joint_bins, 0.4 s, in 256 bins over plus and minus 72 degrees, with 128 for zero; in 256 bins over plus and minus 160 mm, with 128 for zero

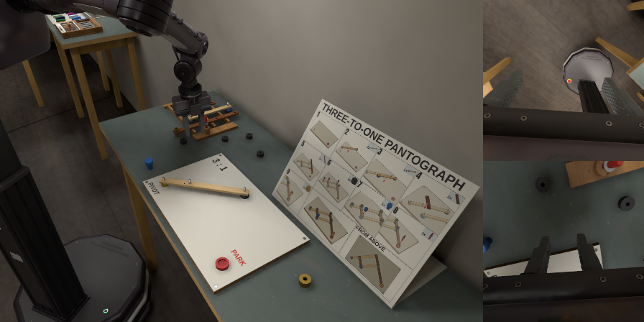R joints 88 103 -122 114 -58 -13 53, 258 -463 88, 0 0 -100, 70 -71 0, 36. L joints -30 130 35 116 -72 29 142, 429 291 355, 0 0 -100, 0 -100 0, 110. Torso joints 889. Base. Camera -608 -982 704, 74 31 -60, 38 -93 -1

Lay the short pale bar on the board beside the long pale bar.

129 97 133 108 125 139 189 84 128 128 128 128 128 128 128 255 128 128 128 128
